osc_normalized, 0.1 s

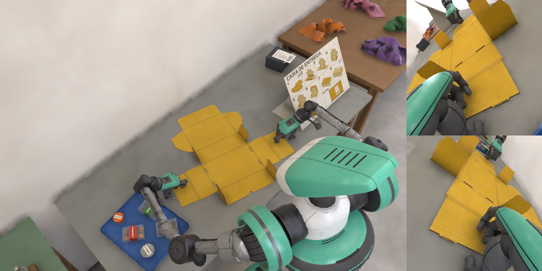R 520 -249 1, 1 14 -99, 11 98 14, 30, tips 16 16 107, 16 78 108, 6 44 74, -10 40 66, -21 39 59. L 524 325 1, 2 -14 -99, -10 99 -14, 30, tips 16 -16 107, 16 -78 107, 6 -43 74, -10 -40 66, -22 -39 60. Base. Camera -263 486 1378, 58 -23 -78, -46 -89 -7

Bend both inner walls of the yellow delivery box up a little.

[-0.001, 0.005, -0.008, 0.000, 0.000, 0.000, 0.37, 0.000, 0.000, 0.000, 0.000, 0.000, 0.000, 0.000, 0.000, 0.000, 0.000, 0.000, 0.000, 0.000, 0.000, 0.000, 0.002, -0.005, -0.008, 0.000, 0.000, 0.000, 0.38, 0.000, 0.000, 0.000, 0.000, 0.000, 0.000, 0.000, 0.000, 0.000, 0.000, 0.000, 0.000, 0.000, 0.000, 0.000, 0.000, 0.000, 0.000]
